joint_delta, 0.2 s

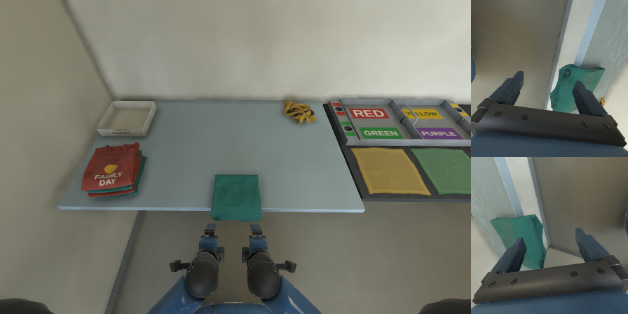R joints -49 -24 130 -29 -79 -41, 351 -64 48, 63 0 -78, -78 1 -63, 94. L joints -46 -26 131 -28 -78 -44, 351 78 48, 63 1 -78, 78 0 63, 94. Torso joints 636. Base. Head 0 50. Camera 107 0 778, 64 0 -77, 0 -100 0

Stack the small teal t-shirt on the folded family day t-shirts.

R490484456415596559500 L476489450409600580500 B500500500 E500500
